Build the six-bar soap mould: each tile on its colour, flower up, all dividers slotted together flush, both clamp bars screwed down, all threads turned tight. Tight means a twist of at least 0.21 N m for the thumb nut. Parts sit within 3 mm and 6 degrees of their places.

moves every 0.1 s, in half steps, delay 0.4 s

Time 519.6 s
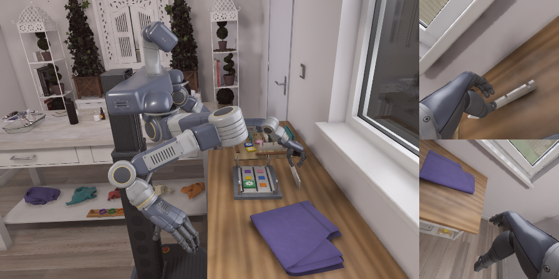C524 R470642399500600500596500473096t515488623i521606624m504606625r487607622l472604602e509571428 L596672553506600500400506503016t515468624i524438626m506438625r490460564l479461558e506638603

L492462512t500517500i500484500m500484500e508488512
L483454532500498500500t500522500i500479500m500479500e499492525
L469458555501496501500m500484500e483502535
L455472579500494503500e461516541
L447486594500492503500e443526544
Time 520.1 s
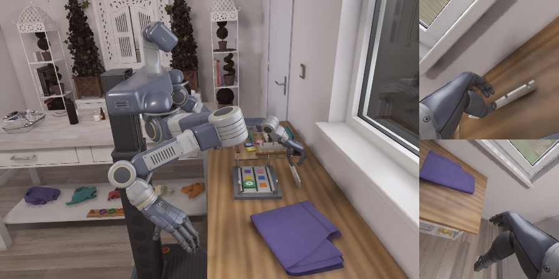C524 R470642399500600500596500473096t515488623i521606624m504606625r487607622l472604602e509571428 L596671553506600500400506503019t515470625i524436626m506436625r490460566l479461559e507638603

L446498601500492503500e434530541
L444504602500494503500e432530535
L443506601500494503500e429528529
L444506599500492503500e431524519
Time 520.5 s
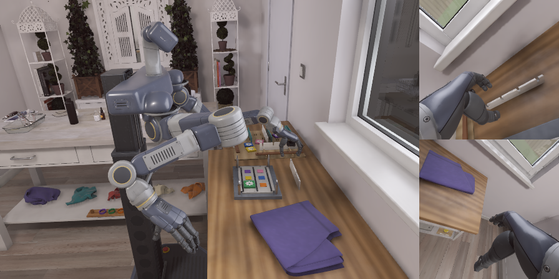C524 R470642399500600500596500473096t515488623i521606624m504606625r487607622l472604602e509571428 L590662564505600500400505500060t515491625i524416626m506415626r490460566l479461559e502639610

L444506599500492503500e434520514
L444504599500492503500
L446504601500494503500
L446506601500494503500
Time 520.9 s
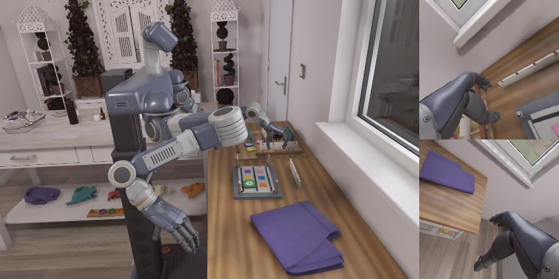C524 R470642399500600500596500473096t515488623i521606624m504606625r487607622l472604602e509571428 L578662586504600500400504495062t515492625i524415626m506415625r490460566l479461559e487645618

L444510599501492504500
L446514595501492504500e453506499
L454526583500494503500e458508495
L463540566499496501500
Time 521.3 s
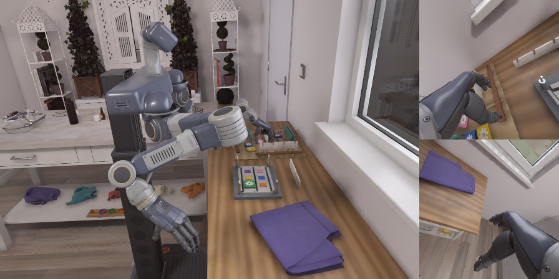C524 R470642399500600500596500473096t515488623i521606624m504606625r487607622l472604602e509571428 L566664608502600500401502489062t515492625i524415626m506415625r490460566l479461559e472650620

L478544539
L491540517501498501500
L496528504
L499512501
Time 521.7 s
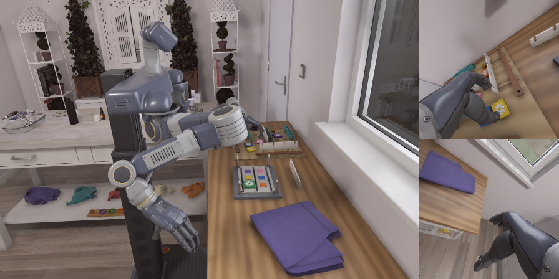C524 R470641399500600500596500473096t515488623i521606624m504606625r487607622l472604602e509571428 L555667629500600500401500484062t515492625i524415626m506415625r490460566l479461559e461653619

hold
L499500499
hold
hold
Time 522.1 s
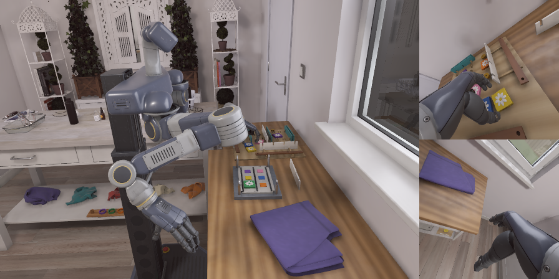C524 R470641399500600500596500473096t515488623i521606624m504606625r487607622l472604602e509571428 L552676634499600500402499482062t515492625i524415626m506415625r490460566l479461559e457655614

hold
hold
hold
hold
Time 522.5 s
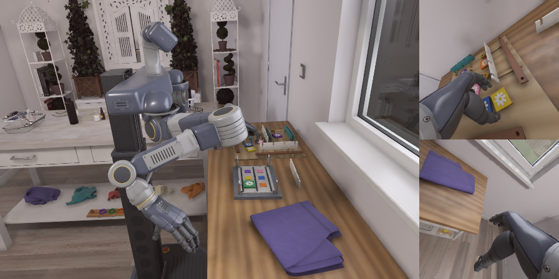C524 R470641399500600500596500473096t515488623i521606624m504606625r487607622l472604602e509571428 L552676634499600500402499482062t515492625i524415626m506415625r490460566l479461559e457655614

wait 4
L500500500e494494514
Le483482535
Le478472550
Le476466557
Le479460560
Le481454563
Le484448563
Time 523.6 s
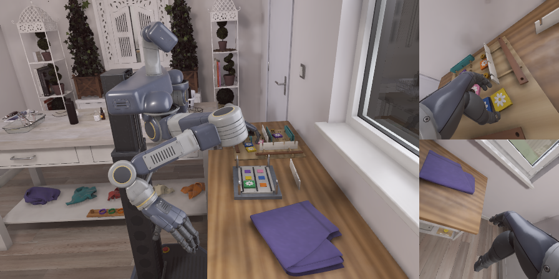C524 R470641399500600500596500473096t515488623i521606624m504606625r487607622l472604602e509571428 L552676634499600500402499482062t515492625i524415626m506415625r490460566l479461559e456653617

Le489442562
Le492436559
Le497430557
Le502426552
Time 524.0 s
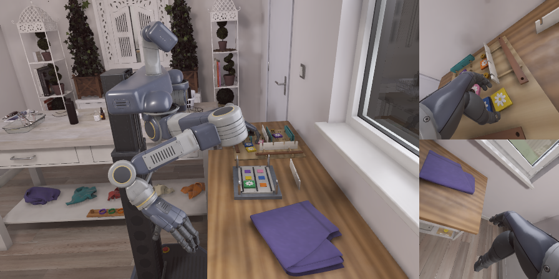C524 R470642399500600500596500473096t515488623i521606624m504606625r487607622l472604602e509571428 L552677634499600500402499482062t515492625i524415626m506415625r490460566l479461559e450642634

Le506424548
Le512422543
Le518418538
Le524416532
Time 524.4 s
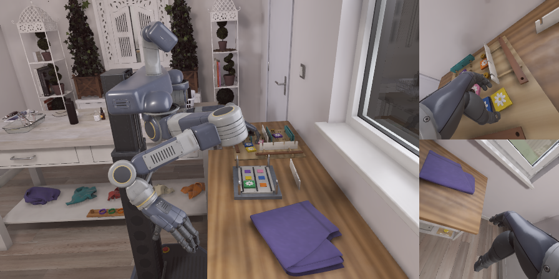C524 R470641399500600500596500473096t515488623i521606624m504606625r487607622l472604602e509571428 L552677634499600500402499482062t515492625i524415626m506415625r490460566l479461559e449630644

Le523432522
hold
hold
hold
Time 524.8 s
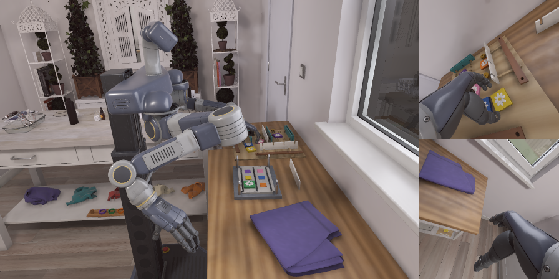C524 R470641399500600500596500473096t515488623i521606624m504606625r487607622l472604602e509571428 L552677634499600500402499482062t515492625i524415626m506415625r490460566l479461559e452613653

hold
L499504501e503500500
L499512501500500497500e501504499
L500518500500498497500
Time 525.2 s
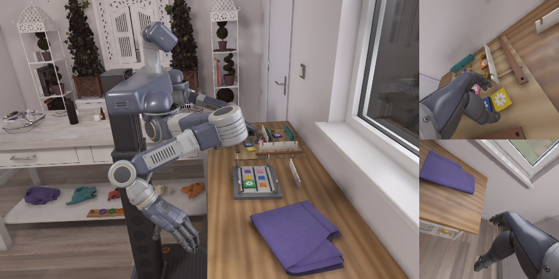C524 R470641399500600500596500473096t515488623i521606624m504606625r487607622l472604602e509571428 L552677634499600500402499482062t515492625i524415626m506415625r490460566l479461559e455604656

L497522500
L497524500
L499524501
L500520500
L499514499
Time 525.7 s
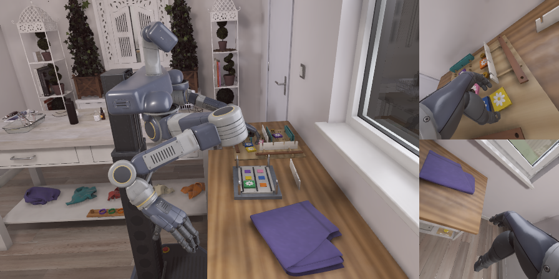C524 R470641399500600500596500473096t515488623i521606624m504606625r487607622l472604602e509571428 L552679634500600500402500481062t515492625i524415626m506415625r490460566l479461559e455606656

L497510500
hold
L499502501
hold
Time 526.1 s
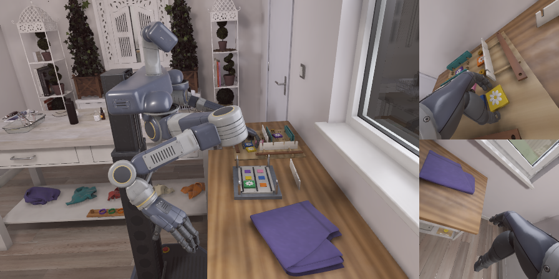C524 R470641399500600500596500473096t515488623i521606624m504606625r487607622l472604602e509571428 L552685634500600500402500481062t515492625i524415626m506415625r490460566l479461559e455610655

hold
hold
hold
hold
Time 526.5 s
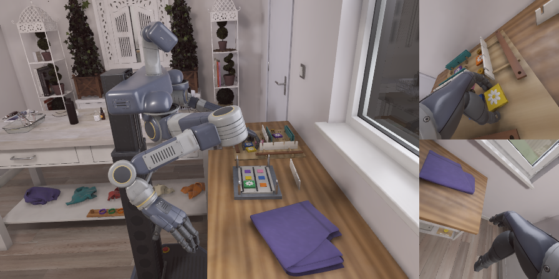C524 R470641399500600500596500473096t515488623i521606624m504606625r487607622l472604602e509571428 L552686634500600500402500481062t515492625i524415626m506415625r490460566l479461559e455610654

Lt500495500i500504500m500505500
hold
Lt500495500i500504500m500505500
Lt500496500i500505500m500505500
Lt500496500i500505500m500505500
Lt500496500i500505500m500505500
Lt500501500i500501500m500505500
Lt500495499i500503499m500502499
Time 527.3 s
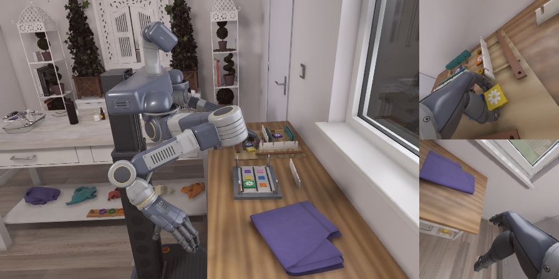C524 R470641399500600500596500473096t515488623i521606624m504606625r487607622l472604602e509571428 L552686634500600500402500481053t515488625i524419626m506419625r490460566l479461559e455611654

Lt501488499i499505499m500505499r500500498l500500498
Lt501482498i499508499m500506498r500500497l501500497
Lt501483498
Lt501483497i499509499m500508498r500500497l501499498
Lr500500497l500500498
Ll500500498
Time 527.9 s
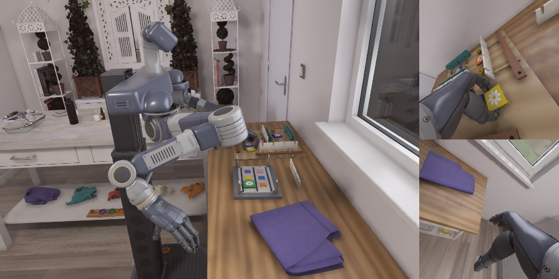C524 R470641399500600500596500473096t515488623i521606624m504606625r487607622l472604602e509571428 L552686634500600500402500481048t515486624i524423625m506423625r490460565l478461558e455610654

Lr500500497l500500498
L499496499
L499490499r500499497l500499498
L499480501
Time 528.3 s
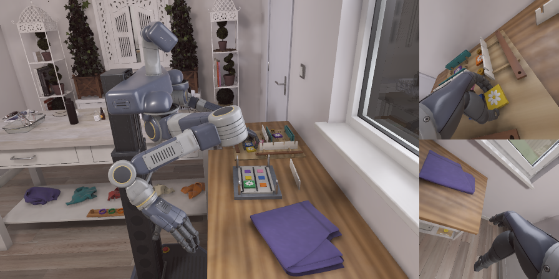C524 R470641399500600500596500473096t515488623i521606624m504606625r487607622l472604602e509571428 L552686634500600500402500481047t515485624i524424625m507423625r491460561l479460555e455610654

L499466501
L496446496r499499499l500499499
L495420486e499454511
L491420460500502500500e507454510
L487440423500506500500r500499499e515478505
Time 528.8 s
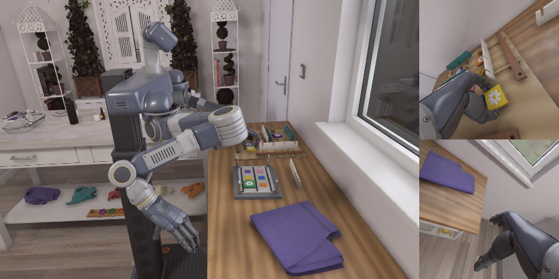C524 R470641399500600500596500473096t515488623i521606624m504606625r487607622l472604602e509571428 L552684634500600500402500481047t515485624i523423626m507423625r491459558l479459552e455609655

L484466396499510499500e526504498
L481484387499510499500e537520493
L481494387499510501500e549528491
L480496386499510501500e559532487
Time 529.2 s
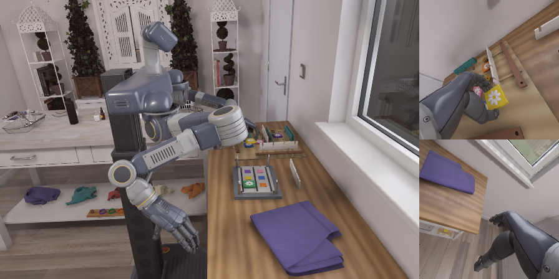C524 R470641399500600500596500473096t515488623i521606624m504606625r487607622l472604602e509571428 L551669630500600500402500482047t515485624i523423626m507423625r490459557l478458552e455601657

L480496386500510500500e569534481
L480496386500510500500e578534473
L480496386497510500500e584532464
L481496387497510500500e589536452
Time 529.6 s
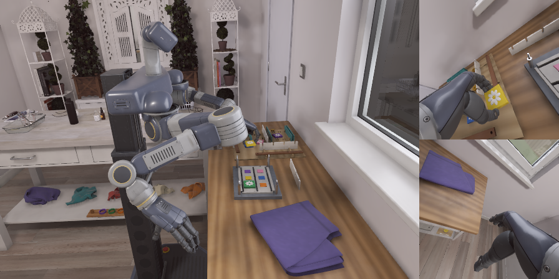C524 R470642399500600500596500473096t515488623i521606624m504606625r487607622l472604602e509571428 L547664603500600499401500490047t515485624i523423626m507423625r490458556l478458551e466606655

L481500387500510500500e593538442
L480502386500510500500e594534431
L481514396499508499500e579534426
L483532413499508499500e556534433
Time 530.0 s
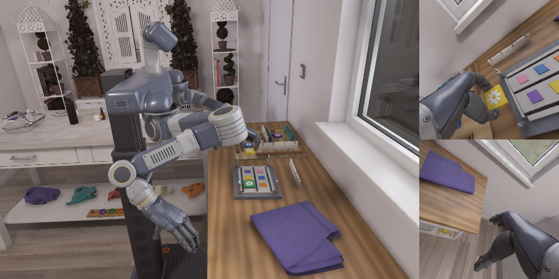C524 R470641399500600500596500473096t515488623i521606624m504606625r487607622l472604602e509571428 L544664580501600499400501497047t515485624i523423626m507423625r490458556l478458551e479612650

L487542439e531530450
L493544469
L496534490
L497520500499502501500
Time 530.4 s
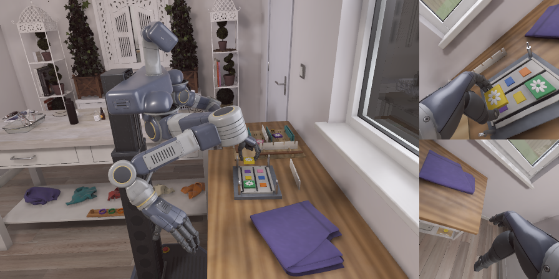C524 R470642399500600500596500473096t515488623i521606624m504606625r487607622l472604602e509571428 L540665556501600498400501504047t515485624i523423626m507423625r490458556l478458551e498620635

hold
L499500501
hold
hold
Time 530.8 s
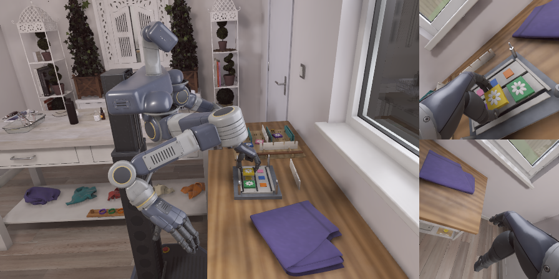C524 R470642399500600500596500473096t515488623i521606624m504606625r487607622l472604602e509571428 L538674546501600498400501506047t515485624i523423626m507423625r490458556l478458551e502625628

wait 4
L499504501500500497500
L499510501
L499512501
L499510501501498499500
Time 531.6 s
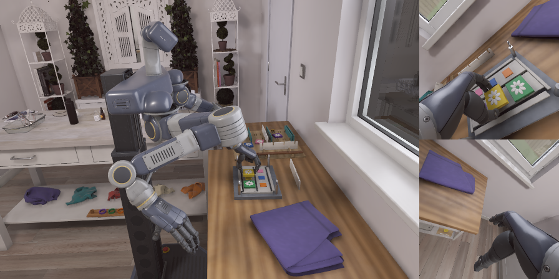C524 R470642399500600500596500473096t515488623i521606624m504606625r487607622l472604602e509571428 L538675547500600498400500506047t515485624i523423626m507423625r490458556l478458551e501625628

L499508501
L499506501
L499504501
L497504503
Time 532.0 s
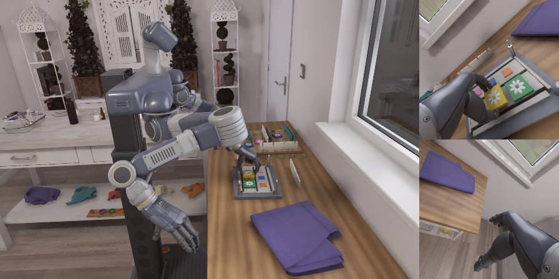C524 R470642399500600500596500473096t515488623i521606624m504606625r487607622l472604602e509571428 L538677546501600498400502507047t515485624i523423626m507423625r490458556l478458551e501626628

L497506503
L499508501
L499508501
L499508501
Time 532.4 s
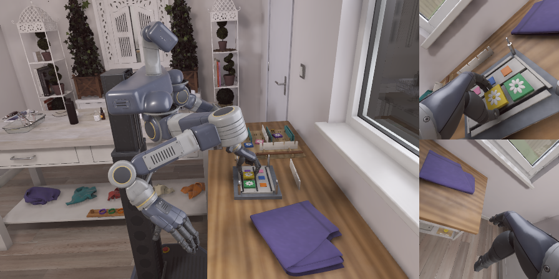C524 R470642399500600500596500473096t515488623i521606624m504606625r487607622l472604602e509571428 L539678546502600499400502506047t515485624i523423626m507423625r490458556l478458551e501627627

L499506501
hold
L499500501
hold
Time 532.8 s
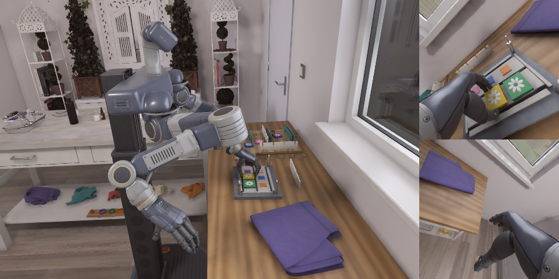C524 R470642399500600500596500473096t515488623i521606624m504606625r487607622l472604602e509571428 L538680547502600499400502506047t515485624i523423626m507423625r490458556l478458551e500628627

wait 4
Lt500492499i500504499m499504499
L499498501t500499500i500501500m500501500
L499496501t500501500i500498500m500498500
Lt500502500i500497500m500497500
L499494501t500503500i500496500m500496500
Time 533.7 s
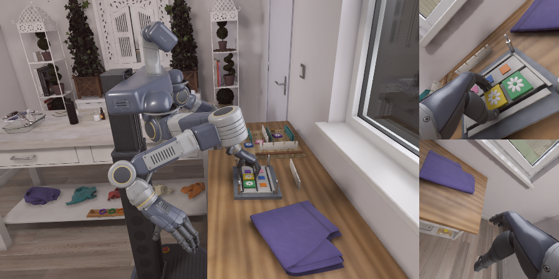C524 R470642399500600500596500473096t515488623i521606624m504606625r487607622l472604602e509571428 L538681546502600499400502506047t515486624i524423625m506423625r490458556l478458551e500628627

L499490501t500504500i500495500m500496500r500501502l500501502e506492503
L497486503t500502500l500502504e507492502
L497484503i500498500m500498500r500501506l500501503e504494502
L499472501r500501504l501502503e507490505
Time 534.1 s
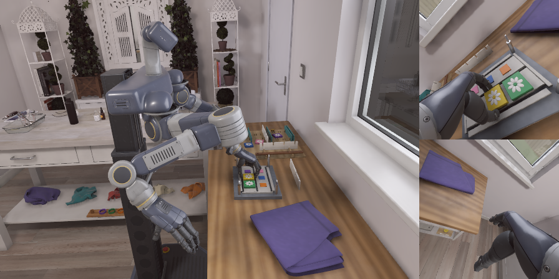C524 R470642399500600500596500473096t515488623i521606624m504606625r487607622l472604602e509571428 L538681546502600499400502506052t515488624i524421625m506421625r490458556l478458551e500628627

L498454507l501502503e507484507
L501432531500498500500r500500502e499470525
L506420557r500500502l500500502e482458549
L508440590500498500500r500500502e447456573
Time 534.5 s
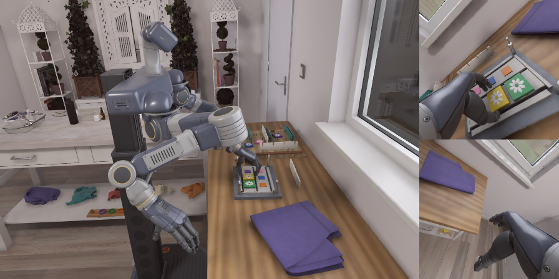C524 R470642399500600500596500473096t515488623i521606624m504606625r487607622l472604602e509571428 L538677547502600499400502506058t515490624i524417626m506417625r490459560l478460555e501627628

L512472614500496500500r500500502l500500501e412456585
L514494625500496500500r500500502l500500501e391456583
L514506625501496501500
L514510625l500499501
